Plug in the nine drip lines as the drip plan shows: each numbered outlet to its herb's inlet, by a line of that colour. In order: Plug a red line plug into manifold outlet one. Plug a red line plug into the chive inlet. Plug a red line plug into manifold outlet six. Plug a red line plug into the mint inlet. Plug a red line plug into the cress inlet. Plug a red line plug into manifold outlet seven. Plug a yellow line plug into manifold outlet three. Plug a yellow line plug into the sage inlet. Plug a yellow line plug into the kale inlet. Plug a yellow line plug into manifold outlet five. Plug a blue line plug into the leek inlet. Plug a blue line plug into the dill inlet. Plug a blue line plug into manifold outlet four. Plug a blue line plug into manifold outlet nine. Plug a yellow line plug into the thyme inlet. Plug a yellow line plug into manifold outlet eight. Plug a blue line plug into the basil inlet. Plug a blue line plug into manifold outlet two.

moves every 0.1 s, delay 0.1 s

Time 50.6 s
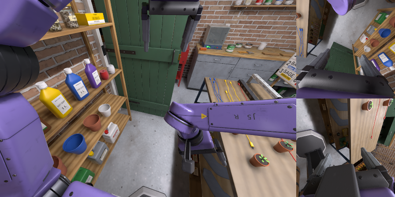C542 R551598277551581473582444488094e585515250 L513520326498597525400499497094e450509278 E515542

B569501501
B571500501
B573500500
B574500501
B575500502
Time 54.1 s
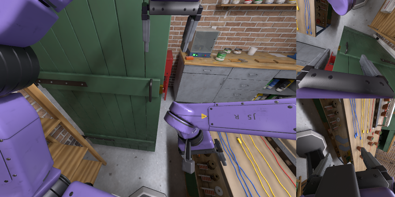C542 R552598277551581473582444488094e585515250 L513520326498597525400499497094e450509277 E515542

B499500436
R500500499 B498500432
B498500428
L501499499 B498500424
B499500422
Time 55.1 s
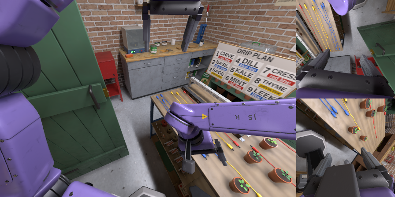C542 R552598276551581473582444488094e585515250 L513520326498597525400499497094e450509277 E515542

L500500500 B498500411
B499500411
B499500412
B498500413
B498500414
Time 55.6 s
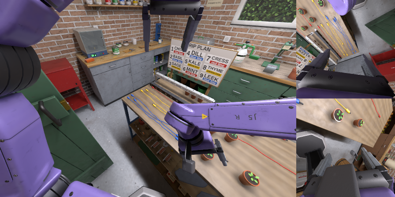C542 R552598276551581473582444488094e585515250 L513520326498597525400499497094e450509277 E515542

B498500415
B498500417
B498500419
B499500422
B499500425
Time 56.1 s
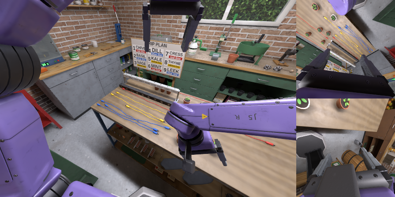C542 R552598276551581473582444488094e585515250 L513520326498597525400499497094e450509277 E515542

B498500429
B498500433
B499500437
B499500441
L499500501 B499500445
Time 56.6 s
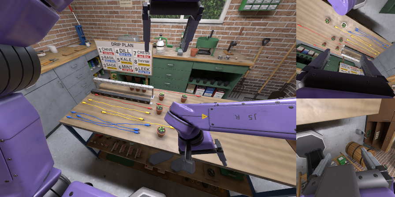C542 R552598276551581473582444488094e585515250 L513520326498597525400499497094e450509278 E515542

B499500450
R499500500 B499500456
B499500461
B499500467
L499500500 B499500472
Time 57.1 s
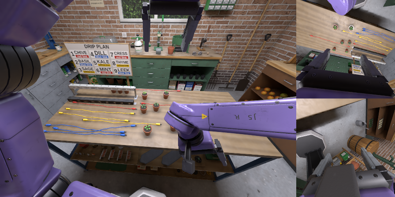C542 R552598276551581473582444488094e585515250 L513520326498597525400499497094e450509277 E515542

B499500478
B500500484
L499500500 B500500491
R499500501
hold
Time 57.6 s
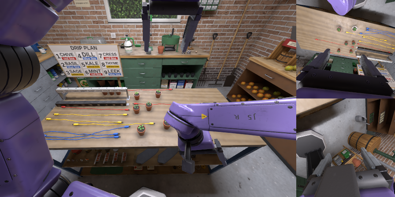C542 R552598277551581473582444488094e585515250 L513520326498597525400499497094e450509277 E515542

hold
hold
hold
B501500500
B510500501
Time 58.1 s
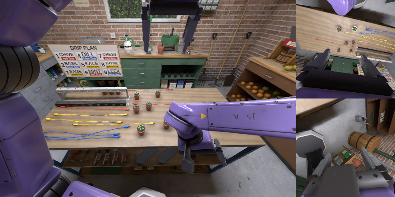C542 R551598277551581473582444488094e585515250 L513520326498597525400499497094e450509277 E515542

B524500503
B538500506
B542500508
B537500507
B523500505
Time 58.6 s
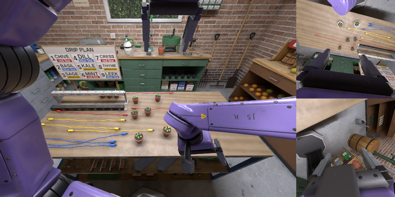C542 R551598276551581472582444488094e584515247 L513520326498597524400499497094e449508274 E515542

hold
hold
hold
hold
hold
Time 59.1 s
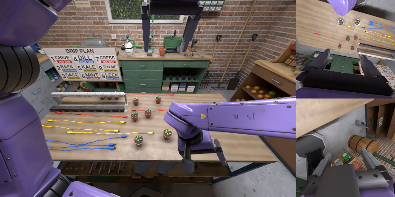C542 R552598277551581473582444487094e586515252 L513519326498597525400499497094e450509279 E515542

hold
hold
hold
hold
hold
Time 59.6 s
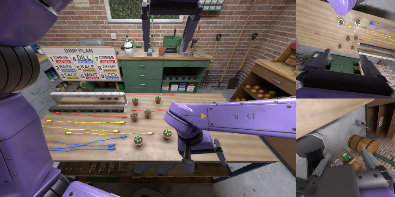C542 R551598277551581473582444488094e585515251 L513520326498597525400499497094e450509278 E515542

hold
hold
hold
hold
R499497503502503502500
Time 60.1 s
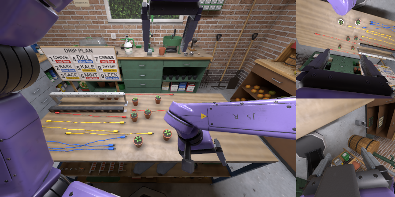C542 R551598277551581473582444488094e585515250 L513520326498597525400499497094e450509277 E515542

R498492508505507504500e516506499
R497485514510514507500e529512498
R499478518513521511500e541520497
R504471523516529514500e550527493
R512466526517536516500e556534488
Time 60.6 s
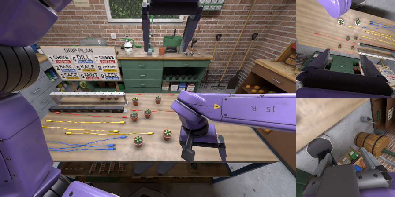C542 R551593281539588475583454468094e593518249 L513520326498597525400499497094e450509277 E515542

R523463528516543517500e558540483
R535463528514549517500e557545478
R545465525511553517500e553548473
R553470519508554516500e546548470
R556476513505551515500e539546468
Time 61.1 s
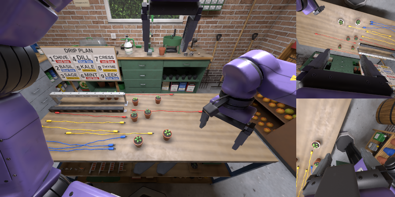C542 R562578292501598482550484415094e616534242 L513520326498597525400499497094e450509277 E515542

R555482507502546513500e530541469
R547488503500538511500e522533473
R535493501499528508500e514523479
R521496500499516504500e507512488
hold
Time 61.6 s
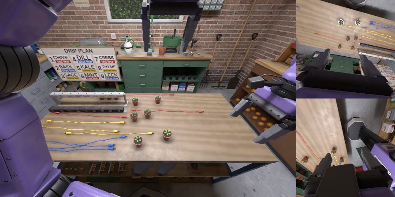C542 R582572295476597491498490400094e628551231 L513520326498597525400499497094e449509277 E515542

R503499500500502500500
R500500500
hold
hold
R500499500
R502489500503502502500
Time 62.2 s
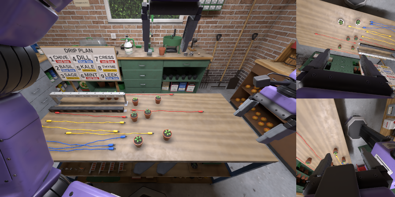C542 R584572295475596492494490401094e629552229 L513520326498597525400499497094e450509277 E515542

R509461499511506509500
R521421492523512519500
R535383475535515529500
R545363451543515536500
R549368431545511536500
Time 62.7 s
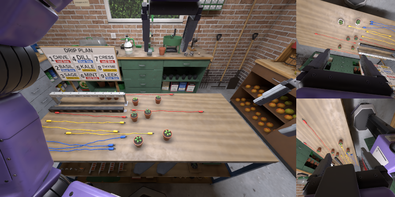C542 R589551293459590515483509402094e631553221 L513520326498597524400499497094e450509277 E515542

R542397428538507530500
R528436446526503520500
R513470472
hold
hold
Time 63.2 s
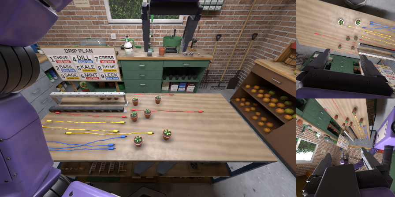C542 R604512270435552556463543418094e631561207 L513520326498597525400499497094e449509278 E515542

hold
hold
hold
hold
hold
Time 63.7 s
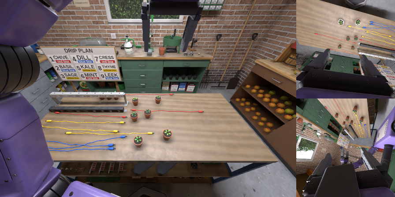C542 R604511269435551556463544418094e632561207 L513520326498597525400499497094e450509278 E515542

L499502502499501499500
L498505505497502498500
L496509509495503497500
L493514515493504495500
L491520520491505493500e478512526
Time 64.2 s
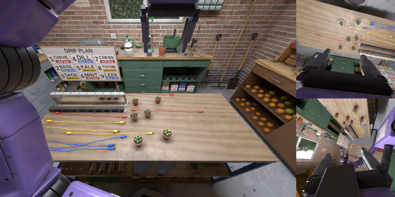C542 R604511269435551556463544418094e631561207 L512522328501598521400501499094e447510281 E515542

L489525524489506490500e472517532
L486530527488507488500e467523537
L483534530487507485500e462529538
L480538533487507483500e457536539
L476542536488506481500e453542538
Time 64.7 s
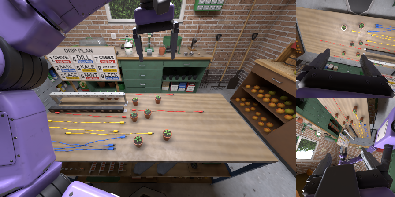C542 R604512269435551556463544418094e632561206 L508531337515599506401515506094e437516292 E515542

L471546538489505479500e449549534
L466549539491503478500e445556528
L460552539493500477500e442562520
L453554539496497477500e440566511
L446557538500494478500e438568499
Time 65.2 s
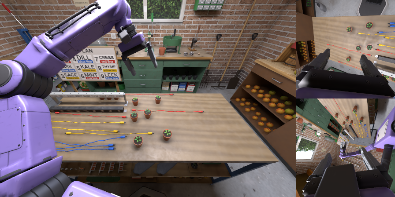C542 R604512269435551556463544418094e632561206 L494553354547588490412547508094e411542306 E515542

L438558537503490480500e438565485
L430559533507487483500e439562472
L422559529510485487500e442556460
L415557523513483492500e446549450
L409553516515482497500e451536441
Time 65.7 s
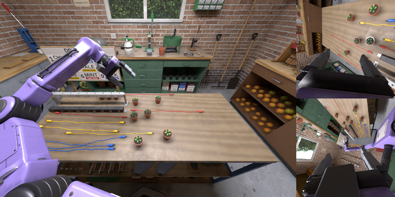C542 R604511269435551556463544418094e632561206 L467577368569573505427569500094e386568295 E515542

L405547508517481503500e457523434
L404540501518482509500e465512430
Re500500501 L405532494519484515500e473500430
L409524488518486519500e481489432
R501500500 L415515484517489523500e487480434
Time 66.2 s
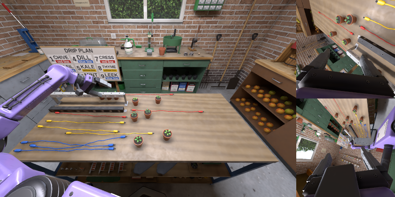C542 R604511269435551556463544418094e632561206 L432594371560571536424565498094e374574273 E515542

L424506481516491526500e494473441
L433498480514494527500e500468448
L443493480512496527500e504467453
L453489481510499526500e508466462
L462488484508500525500e510467469
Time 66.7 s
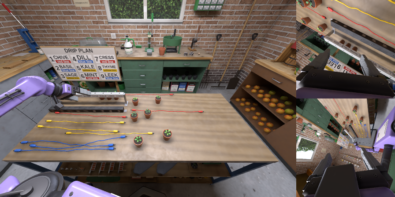C542 R604511269435551556463544418094e632561207 L400597364528575559406535499094e371563249 E515542

L471488486506501522500e511469475
L479488489505502518500e510475481
L485490492503502514500e509479486
L490493495502502510500e507485491
L494496497501501506500e504491495
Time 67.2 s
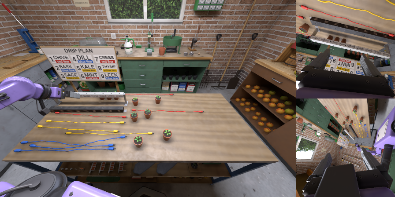C542 R604511269435551556463544418094e632561207 L388592358506575566400506503094e375551238 E515542

hold
hold
hold
hold
L509503501501505498460
L519507503502511495460
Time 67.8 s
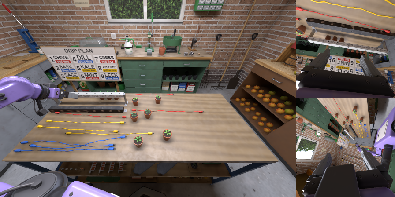C542 R604512269435551556463544418094e632561207 L386591357503574567400500504094e376549237 E515542

L531513505504519491460
L539516506506524489472
L545517507508528488500
L547517507510530489500
L548517507511531490500
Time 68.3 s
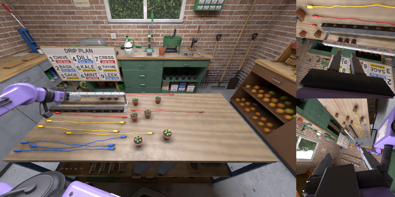C542 R604512269435551556463544418094e632561207 L399596359528569567405510529030e373559239 E515542

L547517506512531492500
L546518505512531495500
L545518504512531499500
L545519504512530504500
L544520503511530508500
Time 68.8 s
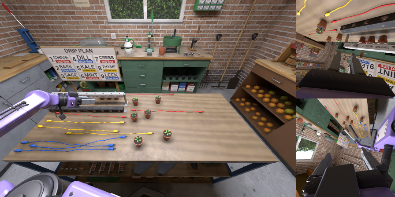C542 R604511269435551556463544418094e632561207 L418604362563554556428511569030e370571248 E515542

L542522503509528513500
L541523503506527518500
L539524503503524522500
L538525503501522525500
L536525504498520526500
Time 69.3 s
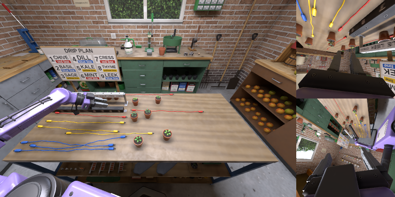C542 R604511269435551556463544418094e632561207 L436613363571562535462492592030e371575264 E515542

L535526504496518527500
L533527504493517528500
L531530503492516528500
L525533502491514526500
L518536501491512523500e532508545
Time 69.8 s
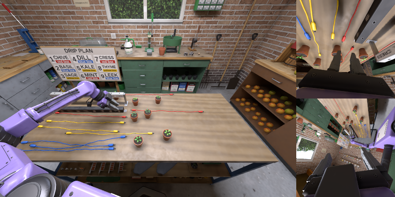C542 R604512269435551556463544418094e632561207 L450624364549586513493489599030e379576286 E515542

L509533500492509518500
L503528499494507513500
L500517498
hold
L500502499
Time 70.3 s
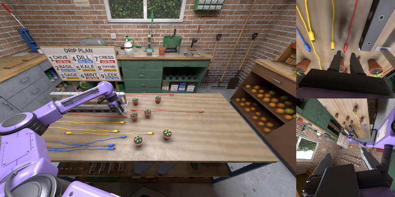C542 R604511269435551556463544418094e632561207 L454637364527596498508500600030e389579299 E515542

hold
hold
hold
L501510500500499500500
L501520500
L501528499
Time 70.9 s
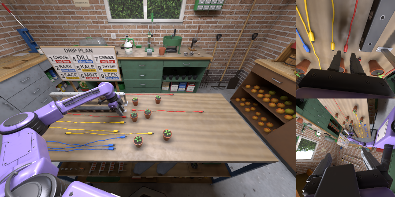C542 R604511269435551556463544418094e632561207 L455638364526597498508500600030e389579299 E515542

L500530500
L500525500
L500519500
L500511500
hold
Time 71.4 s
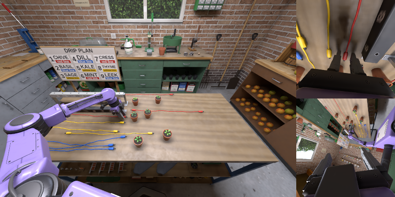C542 R604511269435551556463544418094e632561207 L455648364526597498507500600030e390581300 E515542

hold
hold
L500502500500500500470
hold
hold
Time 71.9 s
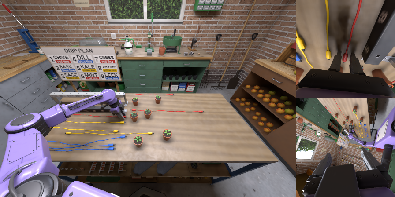C542 R604511269435551556463544418094e632561207 L455649364526597498507500600014e390582300 E515542

hold
hold
hold
L501489500
L501474499501502501500
L501453497502508504500e499489500
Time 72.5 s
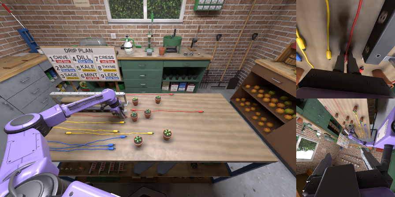C542 R604511269435551556463544418094e632561207 L455648364526597498507500600013e390581300 E515542

L501440494504514508500e500486501
L502433492506520511500
L502430492509524513500
L503429492510526513500
L503429492512528513500
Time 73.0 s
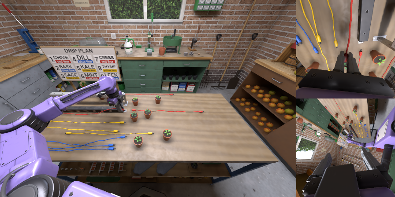C542 R604511269435551556463544418094e632561207 L455623362514599502530494595013e390575300 E515542

L504429492514528513500e505479503
L504429492516528512500e504482502
L503428493518527511500
L500428493520527511500
L493430493522525510500
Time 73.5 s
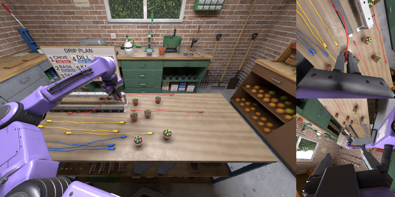C542 R604512269435551556463544418094e632561207 L457594358501598521566483573013e391567301 E515542

L485432493524524510500
L474436494527521509500
L466439494529518509500
L457443494530514510500
L451446494531511510500
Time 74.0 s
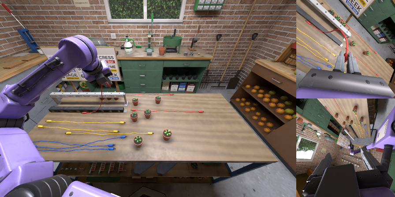C542 R604512269435551556463544418094e632561207 L448567356501583555587473540013e385563293 E515542

L447448494531507511500
L445448493532504511500
L444448492532501512500
L444448491531499513500
L444448491531498514500
